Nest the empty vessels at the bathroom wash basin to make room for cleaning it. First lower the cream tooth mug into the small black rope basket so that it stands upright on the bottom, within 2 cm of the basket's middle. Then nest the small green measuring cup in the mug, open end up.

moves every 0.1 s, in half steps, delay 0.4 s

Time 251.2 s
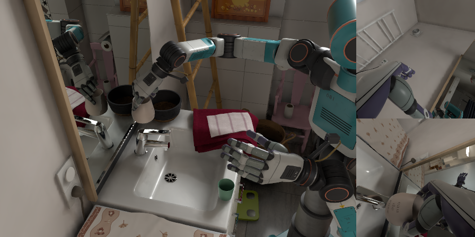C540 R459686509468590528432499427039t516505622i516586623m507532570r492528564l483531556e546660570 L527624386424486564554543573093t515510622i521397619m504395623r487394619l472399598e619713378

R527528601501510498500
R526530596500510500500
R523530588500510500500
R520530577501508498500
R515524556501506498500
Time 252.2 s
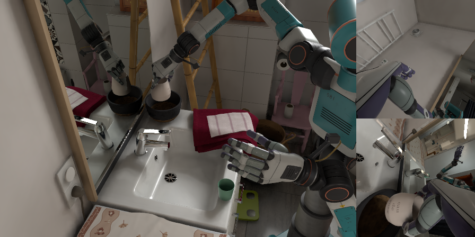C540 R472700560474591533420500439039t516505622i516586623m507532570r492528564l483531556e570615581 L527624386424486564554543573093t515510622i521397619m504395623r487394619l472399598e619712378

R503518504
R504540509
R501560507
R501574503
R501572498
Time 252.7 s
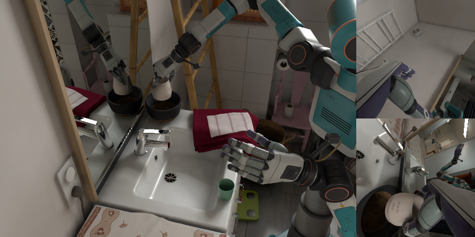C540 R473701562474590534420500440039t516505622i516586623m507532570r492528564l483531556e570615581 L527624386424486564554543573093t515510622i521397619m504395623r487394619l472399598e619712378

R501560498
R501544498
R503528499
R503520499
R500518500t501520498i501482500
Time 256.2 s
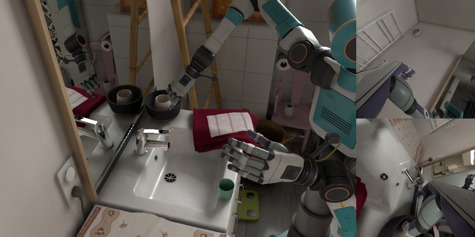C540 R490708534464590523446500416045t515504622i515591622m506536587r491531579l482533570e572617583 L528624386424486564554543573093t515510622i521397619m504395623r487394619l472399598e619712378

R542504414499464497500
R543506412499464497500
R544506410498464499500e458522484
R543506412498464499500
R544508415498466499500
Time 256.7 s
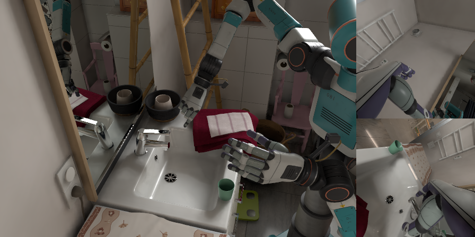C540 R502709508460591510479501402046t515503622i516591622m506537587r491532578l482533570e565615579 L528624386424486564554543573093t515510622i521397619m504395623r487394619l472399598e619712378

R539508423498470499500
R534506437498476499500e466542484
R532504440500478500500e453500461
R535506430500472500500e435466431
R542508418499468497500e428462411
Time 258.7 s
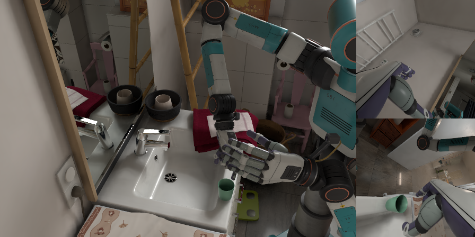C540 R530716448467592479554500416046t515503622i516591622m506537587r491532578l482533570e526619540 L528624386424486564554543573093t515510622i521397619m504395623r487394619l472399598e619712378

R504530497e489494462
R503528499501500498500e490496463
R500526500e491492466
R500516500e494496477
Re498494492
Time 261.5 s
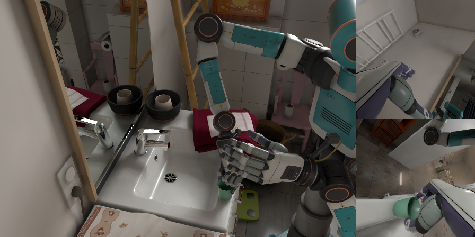C540 R532731443468592479554500416029t515512622i515578623m506534580r492530573l484531564e520626526 L528624386424486564554543573093t515510622i521397619m504395623r487394619l472399598e619712378

R492454519500504500500m500499496r500500496l500501498
R483444541500510500500
R472442560500518500500m500500497r500500496
R465444574500526500500
R462448579500530500500
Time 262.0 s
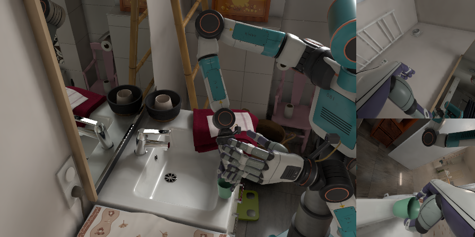C540 R531727444468592479554500416028t515512622i515578623m507532574r492528568l483530559e521623527 L527624386424486564554543573093t515510622i521397619m504395623r487394619l472399598e619712378

R460452583500532500500
R458456586503534499500
R457462588503536499500
R455466587502536501500
R454468589502534501500
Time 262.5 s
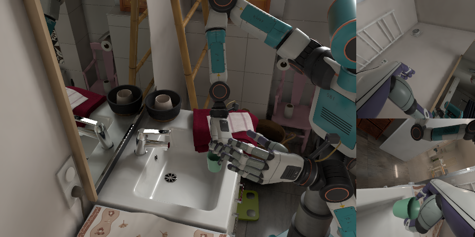C540 R522711463464592486534499406028t515512622i515578623m507532571r492528565l483531557e533609546 L528624386424486564554543573093t515510622i521397619m504395623r487394619l472399598e619712378

R455470592503534499500
R454472593503536499500
R452476592504536500500
R451480594504536502500
R450484596502534501500
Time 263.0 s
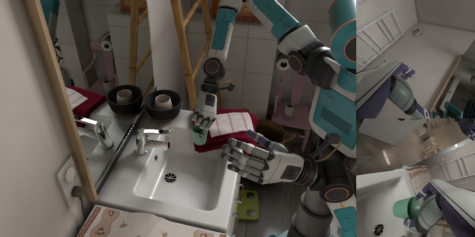C540 R510701488462592498502498400028t515512622i515578623m507532571r492528565l483531557e552600561 L528624386424486564554543573093t515510622i521397619m504395623r487394619l472399598e619712378

R453486595502534501500
R453490595503534499500
R451494594503534499500
R452498592502534501500
R454504593500534500500
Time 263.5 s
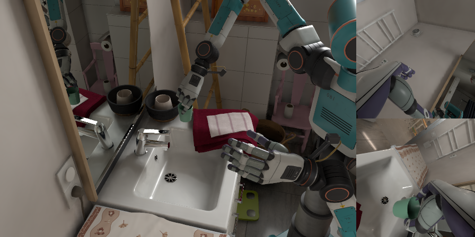C540 R497696514463592511469499405028t515512622i515578623m507532571r492528565l483531557e565594567 L528624386424486564554543573093t515510622i521397619m504395623r487394619l472399598e619712378

R454510593500534500500
R452516592502534501500
R456520585502532501500
R464524576502530501500
R471522557502522501500
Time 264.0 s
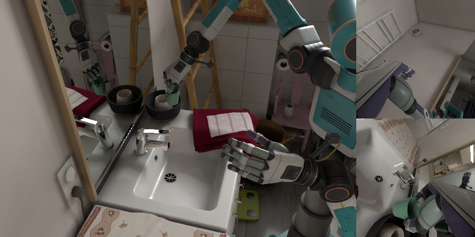C540 R484696541470593522440500420028t515512622i515578623m507532571r492528565l483531557e567594568 L528624386424486564554543573093t515510622i521397619m504395623r487394619l472399598e619712378

R482516538502514501500
R490508519502508501500
hold
hold
R503498499500500500500
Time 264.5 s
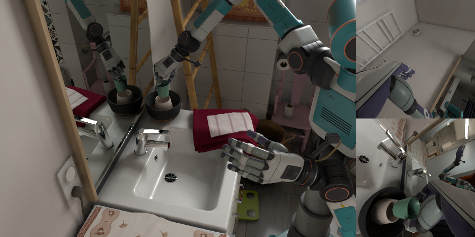C540 R474702562476592530421500438028t515512622i515578623m507532571r492528565l483531557e562600569 L527624386424486564554543573093t515510622i521397619m504395623r487394619l472399598e619712378

hold
R501504498
R498522495t500515497m500500499r500501498
R497540494
R499548497
R501546498
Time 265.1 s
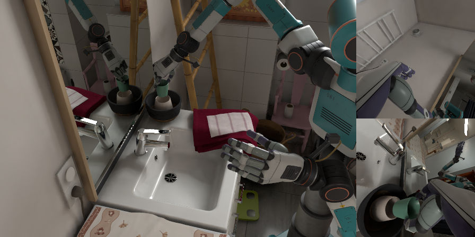C540 R473702563477592531420500440028t515512622i515578623m507532571r492528565l483531557e561601569 L528624386424486564554543573093t515510622i521397619m504395623r487394619l472399598e619712378

R501536498
R500526500
R502520501
R502518501
R500518500
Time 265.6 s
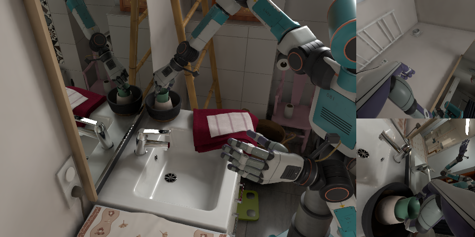C540 R473714562477592531420500440028t515512622i515578623m507532570r492529564l483531557e558610573 L528624386424486564554543573093t515510622i521397619m504395623r487394619l472399598e619712378

R501516498
hold
hold
hold
Rt501513498i502486499
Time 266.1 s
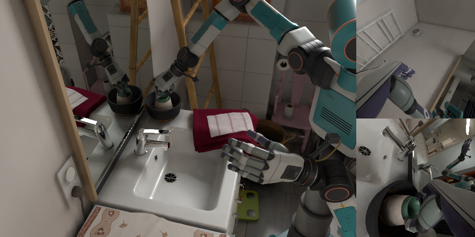C540 R473720562477592531420500440028t515512622i515578623m507532570r492529564l483531557e558616575 L528624386424486564554543573093t515510622i521397619m504395623r487394619l472399598e619712378

Rt500506499i501494500r500500499
Rt500499500i499500500r500500499
Ri499500500r499500500
Rt500499500i499500500r499500500
Rt500499500r500500499
Rt500498500i500501500r500500499
Rt501494500i501505500m500500503r500500502l500500502
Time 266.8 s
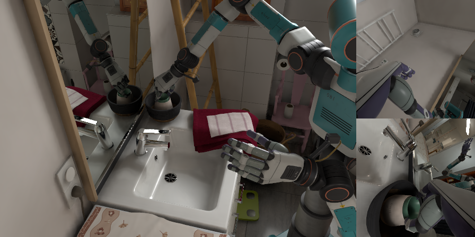C540 R473720562477592531420500440029t515512622i515580623m507532570r492529564l483531557e557617575 L528624386424486564554543573093t515510622i521397619m504395623r487394619l472399598e619712378

Rt501495499i501507499r500500505
R500500500m500502508r499501510l500500508
Rt500502500i500501500m500504510l500500508
R502482501t500499500i500503499m500504510r499502507l500501509
R502458501t500496500i500506499m500502508r500501503l500501504
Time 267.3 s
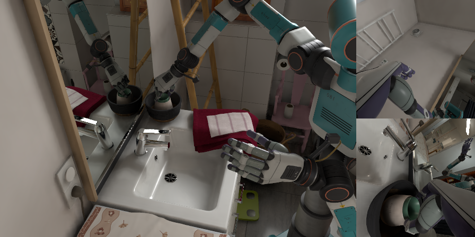C540 R473720562477592531420500440034t514509622i514582623m507532570r492529565l483531557e557617575 L528624386424486564554543573093t515510622i521397619m504395623r487394619l472399598e619712378

R511432497t500491500i500509498m500501506r500501502l500501502
R525418488t500490500i501509498l500501502
R539414482
R554420477i500503499r500500501l500501502
R564438473l500500502
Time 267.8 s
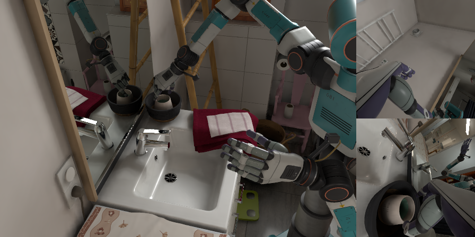C540 R473716562477592531420500440043t515505622i515590622m507536583r491531577l483531567e558613574 L527624386424486564554543573093t515510622i521397619m504395623r487394619l472399598e619712378

R571456470l500500502
R563478472
R547498480
R527506487
hold
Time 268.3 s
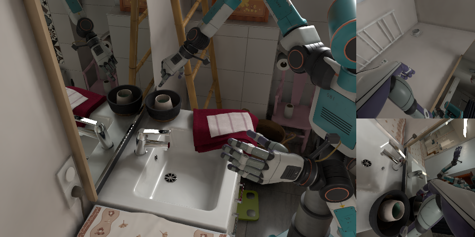C540 R485695557476592531420500440057t515495622i515599620m507536587r491531578l482532569e571593569 L528624386424486564554543573093t515510622i521397619m504395623r487394619l472399598e619712378

hold
hold
R502500501
hold
hold
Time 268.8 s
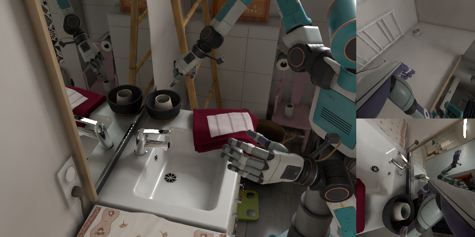C540 R496693552477592531420500440057t515495622i515599620m507536587r491531579l482532570e579590569 L528624386424486564554543573093t515510622i521397619m504395623r487394619l472399598e619712378

hold
hold
hold
hold
hold
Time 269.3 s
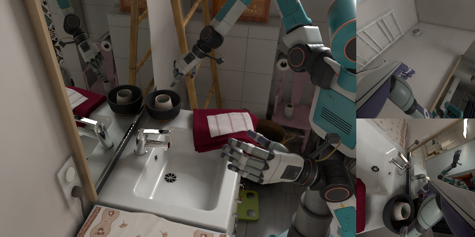C540 R496693552477592531420500440057t515495622i515599620m507536587r491531579l482532570e579590569 L528624386424486564554543573093t515510622i521397619m504395623r487394619l472399598e619712378

hold
hold
hold
hold
hold
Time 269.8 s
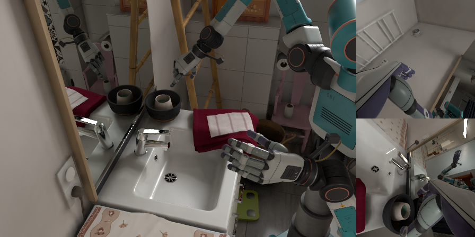C540 R496693552477592531420500440057t515495622i515599620m507536587r491531579l482532570e579590569 L528624386424486564554543573093t515510622i521397619m504395623r487394619l472399598e619712378

done
